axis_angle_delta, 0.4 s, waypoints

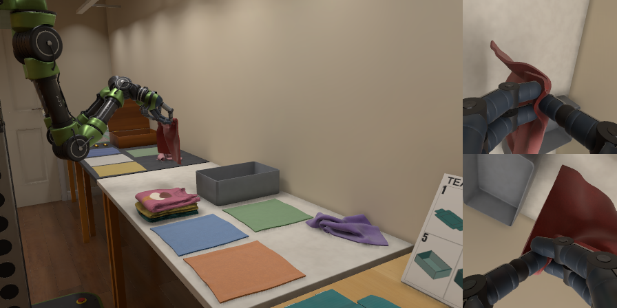R 572 -116 336, 64 -1 -77, -43 82 -37, 0, tips 0 -3 140, 12 1 142, -12 9 145. L 575 65 337, 53 -1 -85, 85 4 53, 0, tips 0 7 142, 12 -7 144, -12 -8 144. Base. Camera 2 -1717 538, 47 86 -21, 88 -48 -3

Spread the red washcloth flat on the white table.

right position: 0.0 -0.1 0.0; thumb: 0.0 1.7 -1.2; index: 0.0 -1.2 -0.8; middle: 0.0 -2.2 -1.2
left position: 0.0 -0.1 0.0; rotation: 0.01 -0.94 -0.35 0.1; thumb: 0.0 -2.3 -1.4; index: 0.0 1.8 -1.0; middle: 0.0 1.8 -1.0
base: 0.0 0.0 0.0
